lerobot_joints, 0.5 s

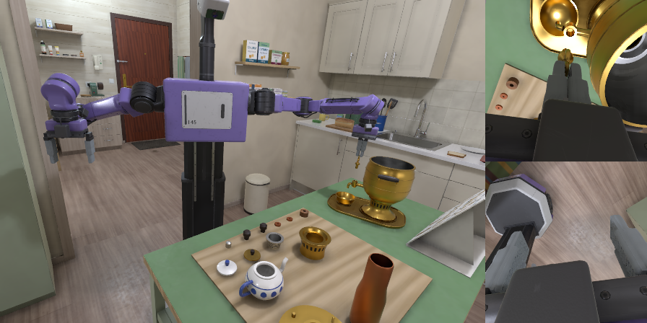R joints 142 115 55 132 -35 -149 83, 320 -430 284, 0 0 -100, 0 -100 0, 94. L joints 100 126 89 100 -52 -122 153, 212 669 265, 0 -1 -100, 69 73 0, 5. Torso joints 837. Base. Camera 1160 -67 578, -92 20 -34, 19 98 6
{"right_j1.pos": 142.2, "right_j2.pos": 114.8, "right_j3.pos": 54.8, "right_j4.pos": 131.6, "right_j5.pos": -34.6, "right_j6.pos": -149.2, "right_j7.pos": 83.3, "right_grip.pos": 100, "left_j1.pos": 100.2, "left_j2.pos": 125.8, "left_j3.pos": 89.3, "left_j4.pos": 100.1, "left_j5.pos": -52.0, "left_j6.pos": -122.4, "left_j7.pos": 152.9, "left_grip.pos": 6, "t1.pos": 837.3, "forward.pos": 0.0, "left.pos": 0.0, "turn_left.pos": 0.0}

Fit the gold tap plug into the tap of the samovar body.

{"right_j1.pos": 142.3, "right_j2.pos": 114.9, "right_j3.pos": 54.6, "right_j4.pos": 131.7, "right_j5.pos": -34.9, "right_j6.pos": -149.1, "right_j7.pos": 83.3, "right_grip.pos": 100, "left_j1.pos": 105.3, "left_j2.pos": 126.6, "left_j3.pos": 79.2, "left_j4.pos": 98.4, "left_j5.pos": -61.5, "left_j6.pos": -113.4, "left_j7.pos": 146.4, "left_grip.pos": 0, "t1.pos": 838.5, "forward.pos": 0.0, "left.pos": 0.0, "turn_left.pos": 0.0}
